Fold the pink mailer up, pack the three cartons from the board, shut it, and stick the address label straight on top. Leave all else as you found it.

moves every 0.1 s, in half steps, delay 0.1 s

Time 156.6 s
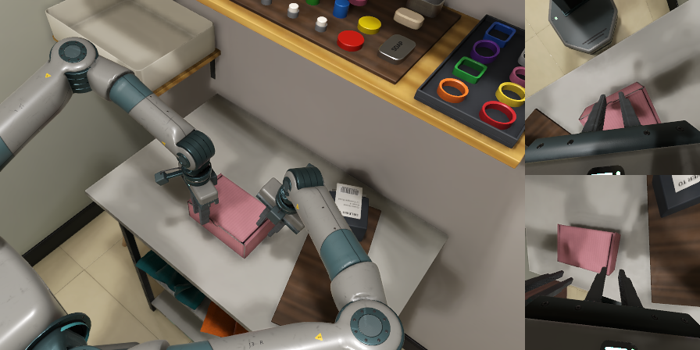C551 R519748405477595519574530440028e554674308 L476756417500600500450500586030e408667459

B518443500
B517446500
B515453500
B512463500
B508476500
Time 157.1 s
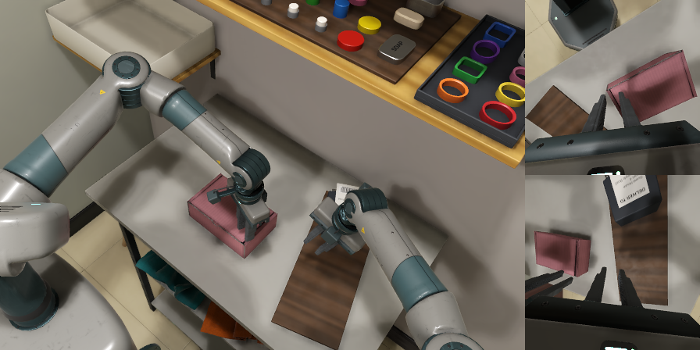C551 R549748393475595519574531440028e582674298 L506756406499600501450499586030e435667448

L492498501
hold
hold
hold
hold
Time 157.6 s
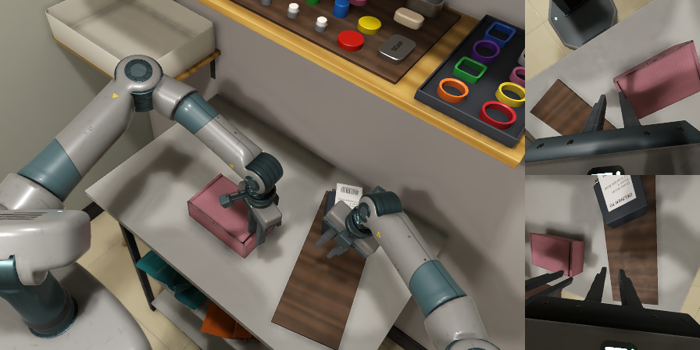C551 R553748392476595519574531440028e588674296 L510756404500600500450499586030e441667447

hold
hold
hold
hold
hold
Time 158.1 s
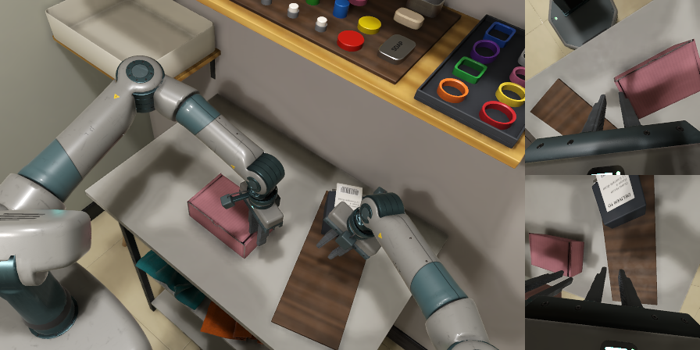C551 R554748391476595519574531440028e588674295 L511756404499600501450499586030e441667446

hold
hold
L517496524494496485500
L536492547487490472500
L552490569481486461500
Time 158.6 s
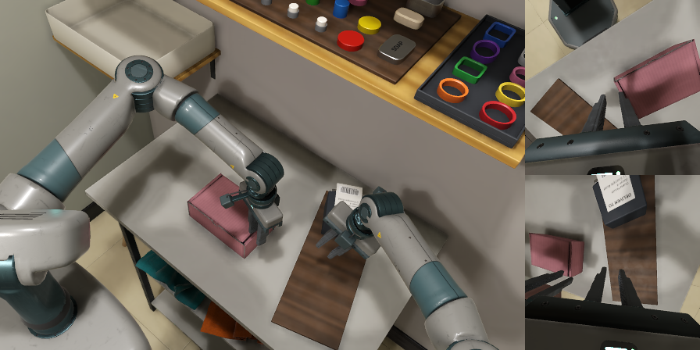C551 R554748391476595519574531440028e588674296 L512756404501600500449501586030e441667447

L555490574479486457500
L557490572479486457500
L558490570481486457500
L559488570481486457500
L558490570482486455500e443562521
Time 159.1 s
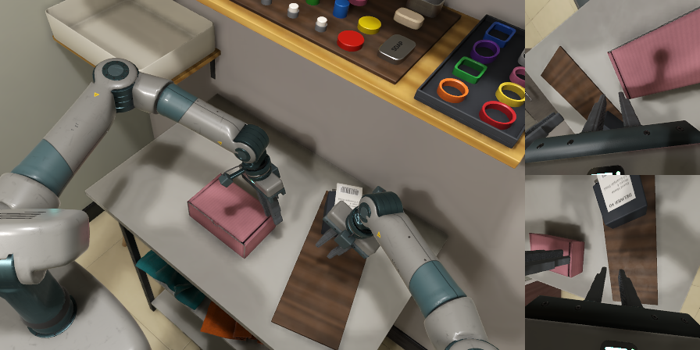C551 R554748391476595519574531440028e588674296 L524754419530594487445528579030e424677455

L557490572482486455500e443562517
L557490572482486455500
L557490572481486457500
L558488570481486457500
L558488570481486457500
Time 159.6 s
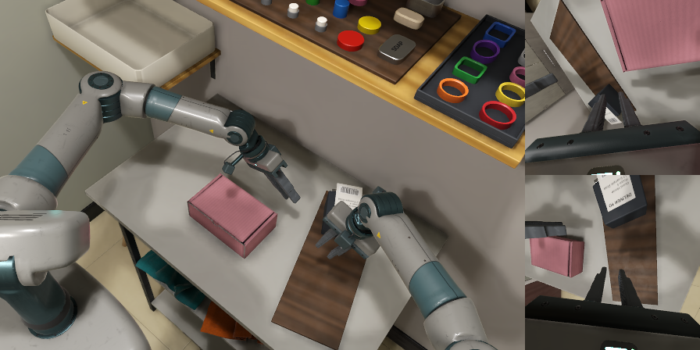C551 R554748391476595519574531440028e588675295 L537752435560577479451556567030e413691459

L558490570479486457500
L559492570479484457500
L559496570480484455500
L562504566482484455500
L561514560482484455500
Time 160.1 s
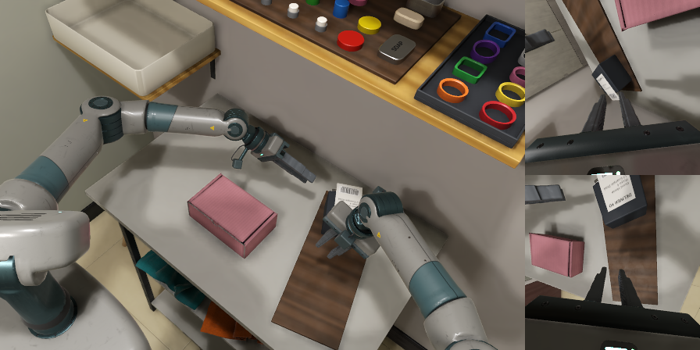C551 R554748391476595519574531440028e588675295 L550751450582552477466578552030e410710457

L560532550481484457500
L556546537481486459500
L538540521488490470500
hold
L504502501499496494500
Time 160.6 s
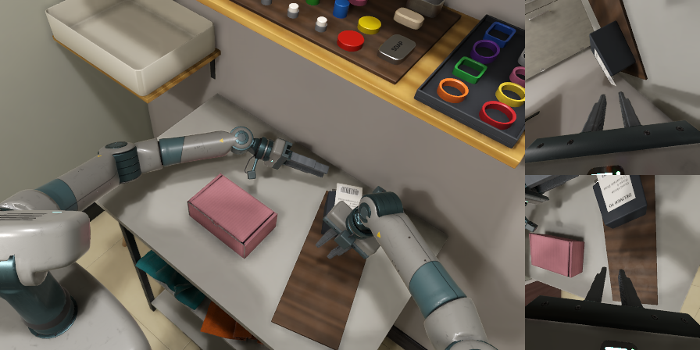C551 R554748391476595519574531440028e588675295 L563758461595522480487591538030e418738444

hold
hold
L523512479
L547522462
L565522452
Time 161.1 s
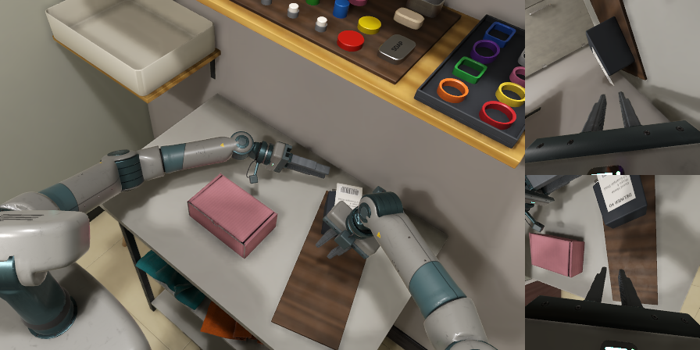C551 R554748391476595519574531440028e588675295 L564759461596520482488592538030e420740442

L562512458
L540504473
hold
hold
hold
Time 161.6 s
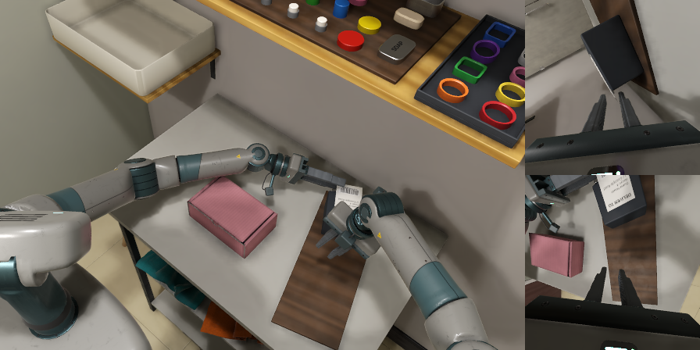C551 R554748391476595519574531440028e588675295 L575762453596520482488592538030e430741437

L498496500500500500470
L498496498
hold
hold
hold
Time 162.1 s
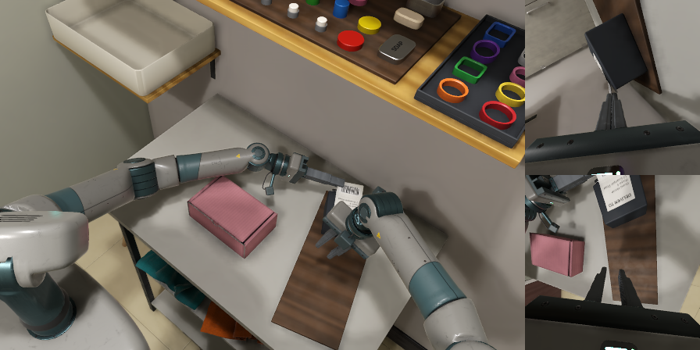C551 R554748391476595519574531440028e588675295 L575761453597519482489592537000e430741437

hold
hold
L497490506
L498468512
L501428526
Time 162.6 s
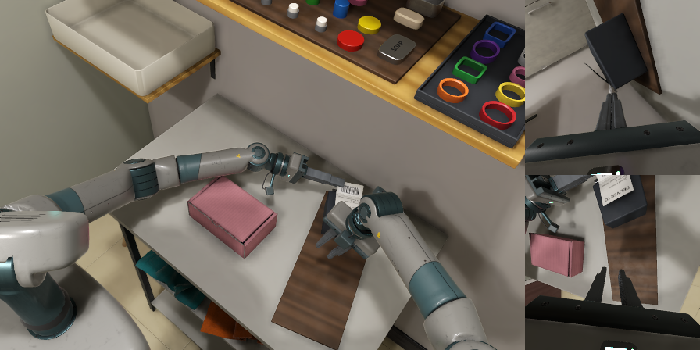C551 R554748391476595519574531440028e588675296 L575761453596519481489592537000e430741437

L496396532502504500500
L463400523502510500500
R490496501 L424426508500518500500
R460496511498500498500 L390464490500522500500
R426494523497500496500 L374488476500524500500
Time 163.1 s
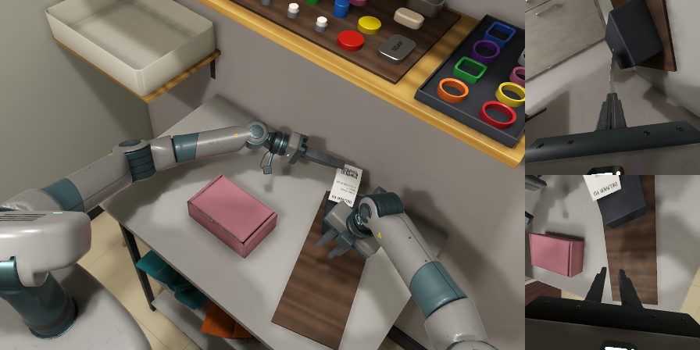C551 R554748391476595519574531440028e588675296 L571745458595520477490592538000e426731445

R401492532495500493500e482476578 L367508467500524500500
R391490534495500493500e477472588 L365514464500524500500
R391490534497500494500e472472589 L366514462498524498500
R391492532497500494500e466476594 L368514463498526500500
R393494533497500494500 L368516463498526500500
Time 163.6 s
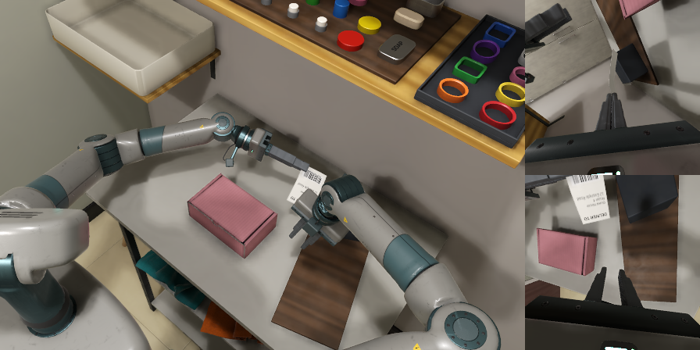C551 R535747398480597516575526439028e584670310 L544745452590520462496592540000e402734449

R391492532495500495500 L368514463500526500500
R391492532495500495500 L368516463500526498500
R391492532495500495500 L368520463500524498500
R393492533497500494500e437476599 L374532463500524498500
R399492531497500494500 L383540467500524500500
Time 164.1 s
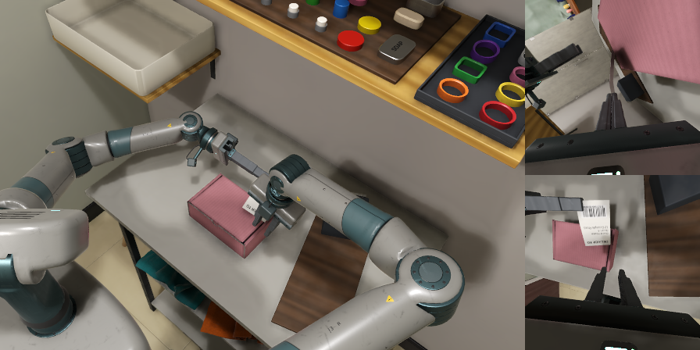C551 R512745405484598512576520438028e575665331 L516749445582520447503592540000e381737448

R429494521 L420532476498518500500
L460518485
R492498499
L501500494
hold
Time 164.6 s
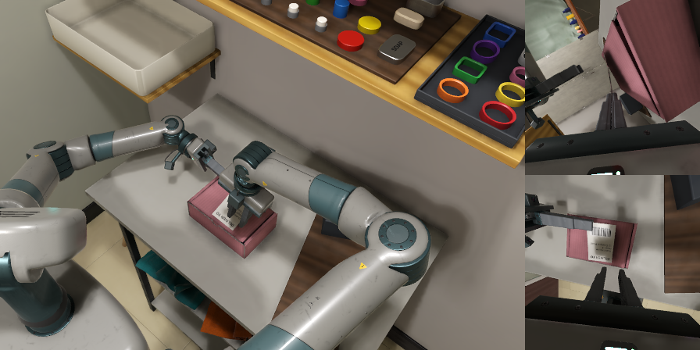C551 R498745410487599511576517438028e566661343 L500754441576519438507592538000e372738446

hold
hold
R501498496
R503498494 L503498494
hold
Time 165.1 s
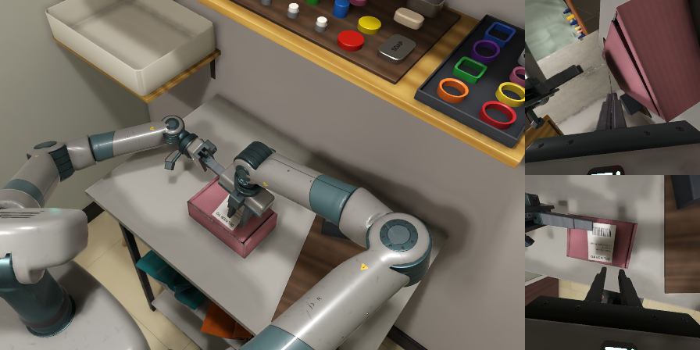C551 R498745410487599511577517438028e566662343 L500755441576519438508592538000e372738446

hold
hold
hold
R490516529497500496500 L488496515
R478534560491502491500 L480500528
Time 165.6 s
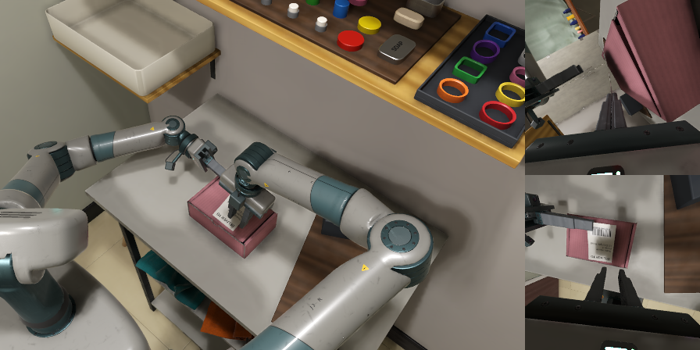C551 R498745409487599511577517438028e566662343 L500755441576520438508592538000e372738446

R467548584488502486500 L480512530
R466554588488502484500 L490528519
R472564575490500485500 L497534506
R481568556492500485500 L502532496
R488552531 L503520494
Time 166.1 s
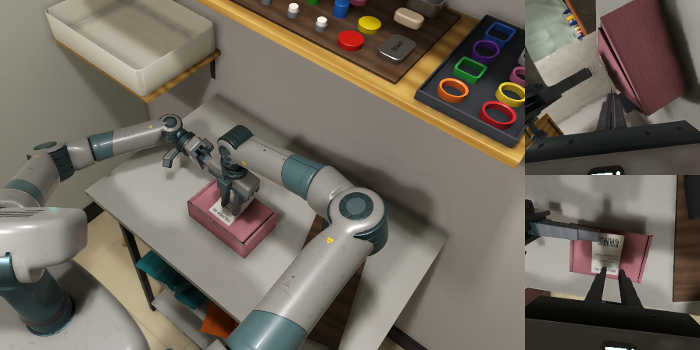C551 R493754425496600503577505436028e551667361 L497758446576519438508592538000e372739446

R494526513499500494500 L501510496
R500506502500500498500
R500500498
hold
hold
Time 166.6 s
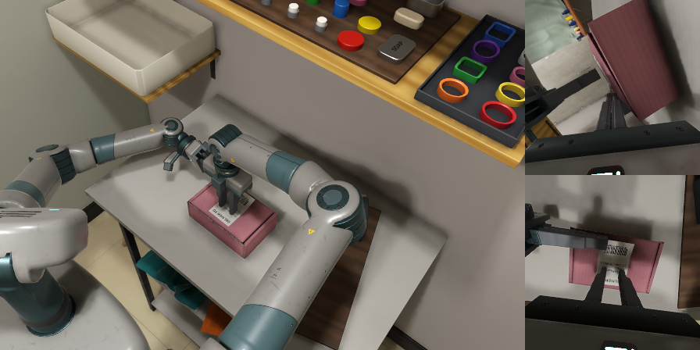C551 R491761429500600500577500436028e544671366 L498761445576520438508592538000e372741445

hold
R501498496 L501498496
R502498496 L503496494
hold
hold
hold
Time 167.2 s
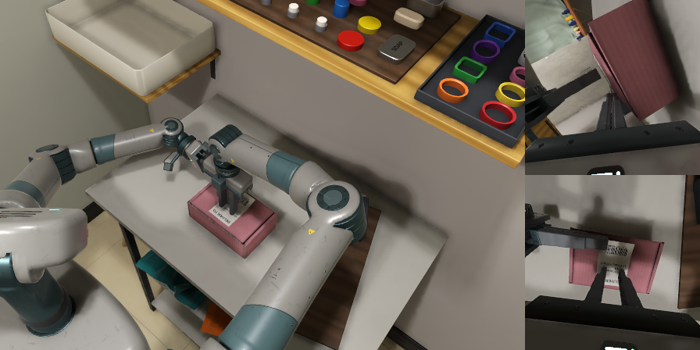C551 R491762429500600500577500436028e544671366 L498761445576520438507592538000e372741445

R501508496
R501518496
R501526496e495514505
R500528498
R500520498
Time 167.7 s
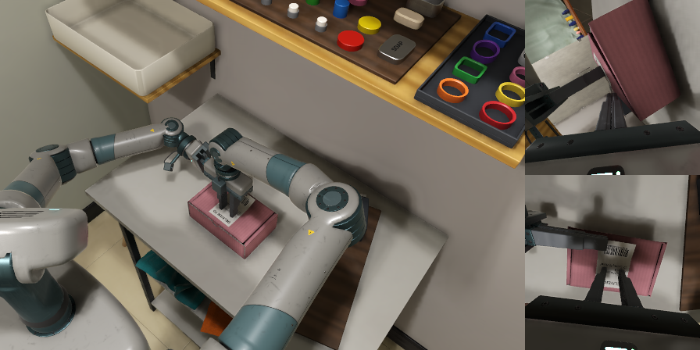C551 R492765429500600500577500436028e544673366 L498761445576520438507592538000e372740445

L500496498500500500512
L500492498
L502492502500500500500
L507490509
L515486522
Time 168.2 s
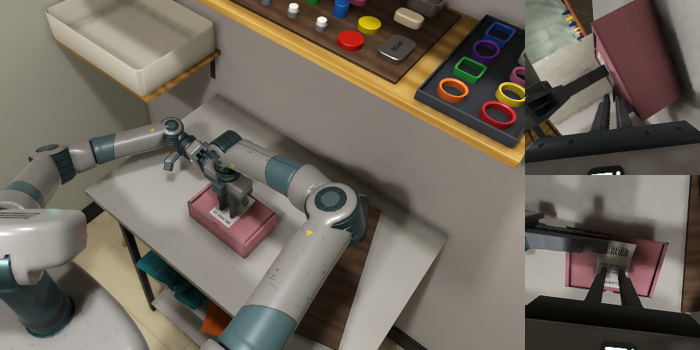C551 R492766429500600500577500436028e544673367 L498760445576520438508592538012e373740445

L521482541
R500504498 L523478557
R502490500 L517474553
R509476507 L510472536500500500518
R530472534 L502470518
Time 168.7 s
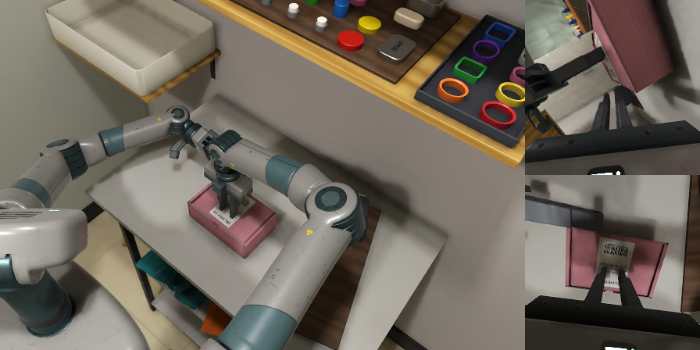C551 R492765430500600500577500436028e544673367 L502757455576519438508592538012e380738448

R549482557 L497470510
R546508552 L497468510
R528530532 L499472510
R511530509 L499480506
hold
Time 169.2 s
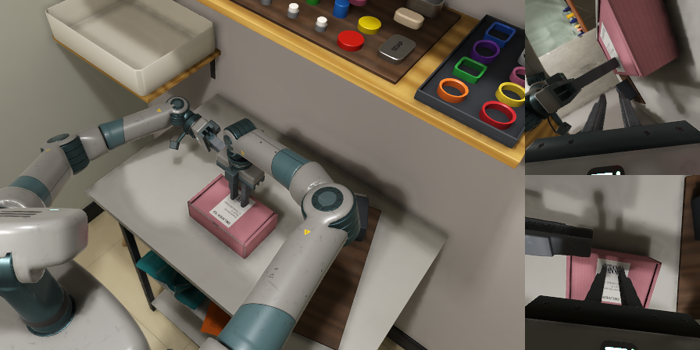C551 R499765438500600499577500436028e543675368 L502751458576519438508592538030e381735450

R502512500 L500496500
hold
hold
hold
hold
hold
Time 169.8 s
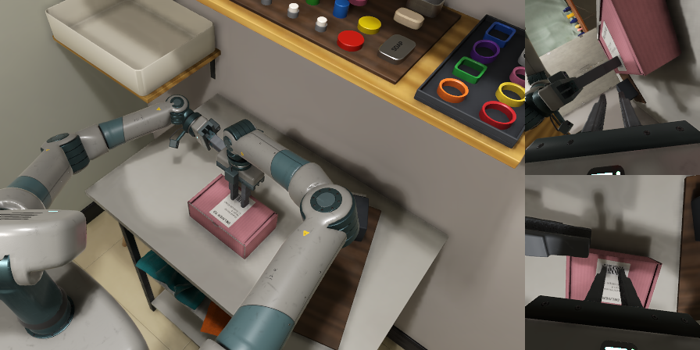C551 R499765438500600500577500436028e542676368 L501750458576519438508592538030e382734450

hold
hold
L502500500
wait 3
R502484500
R505456495500500500540
R516432472500500500540
R528420441500500500531 L501492496502500500540
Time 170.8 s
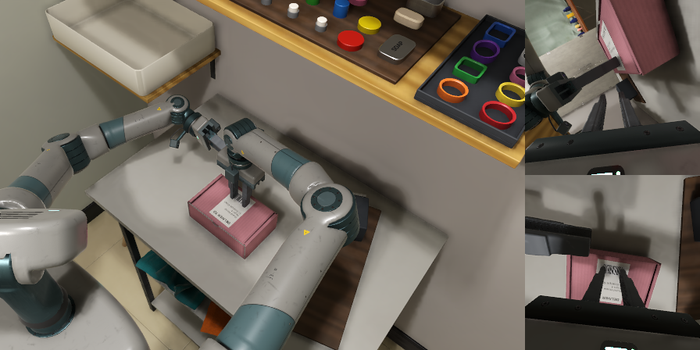C551 R500764439500600500577500436049e543675368 L502750459576519438508592538030e382734450

R539424418e562442439 L509476493502500500540
R544426413e563444434 L521460495500500500529
R546430413e562448429 L529450496500500500500
R545430415e558454429 L531448498
R543430415e554454426 L531446498
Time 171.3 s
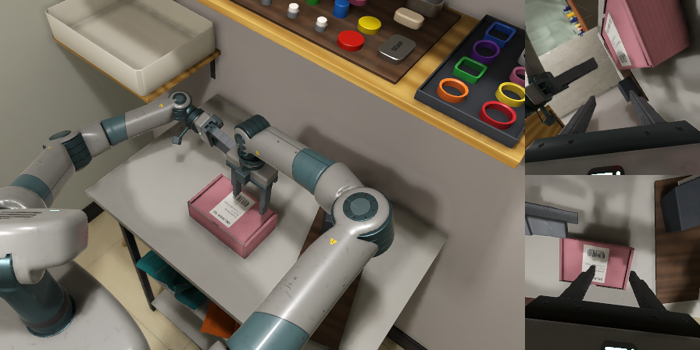C551 R507748424500600501577500436080e555662355 L504745458576520438508592538080e383732451

R541434419 L529448496
R528452441 L521462495
R514476468 L511480495
hold
hold
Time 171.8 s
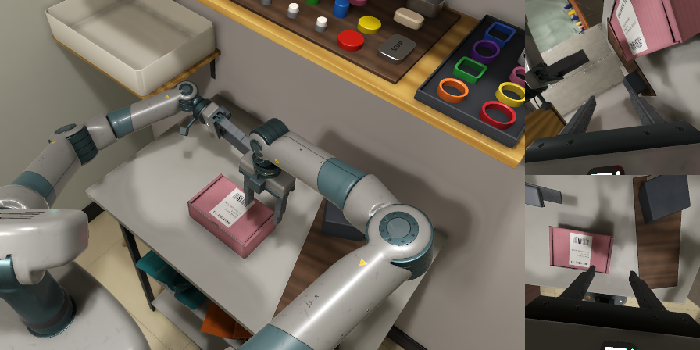C551 R515736410500600500577500436080e564654342 L510736458576520438508592539080e387728453

hold
hold
R501498496
L499496496
R501498496 L499496494
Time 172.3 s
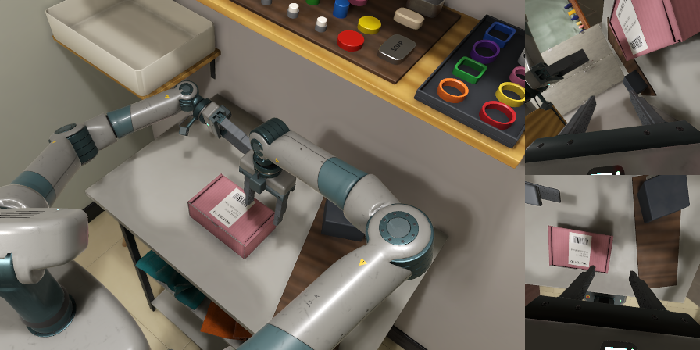C551 R515736410500600500577500436080e564654342 L510736458576520438508592539080e387728453

hold
hold
hold
hold
hold
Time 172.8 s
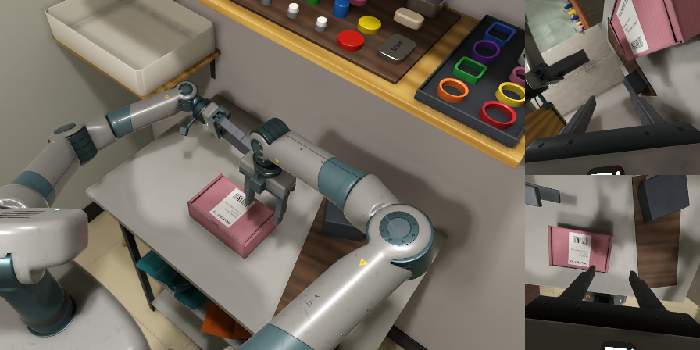C551 R515736410500600500577500436080e564654342 L509736458576520438508592539080e387728453

hold
hold
hold
hold
hold
